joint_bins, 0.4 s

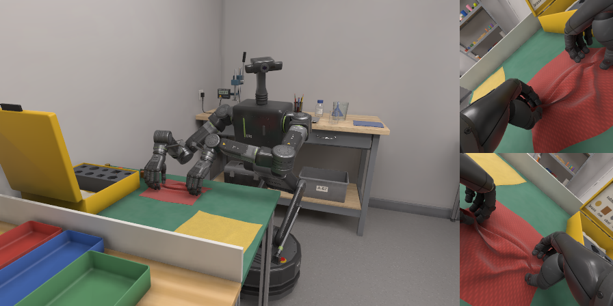R joints 51 29 -21 97 43 -84 7, 600 -214 796, 1 8 -100, 94 34 3, 40, tips 15 13 124, 21 67 125, 4 68 125, -12 66 121, -28 68 109. L joints 83 10 -80 94 35 -88 82, 555 -57 794, 5 -7 -100, -100 -3 -4, 5, tips 16 -41 120, 21 -57 122, 4 -64 123, -12 -63 122, -28 -64 109. Torso joints 171. Base. Camera 1434 680 1307, -81 -51 -29, -54 84 2

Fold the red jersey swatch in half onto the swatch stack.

128 128 128 128 128 128 128 16 129 147 124 128 120 126 128 123 126 128 125 128 128 125 128 128 128 128 128 128 128 128 10 127 131 130 128 129 129 128 129 128 128 132 128 128 131 128 128 128 128 128
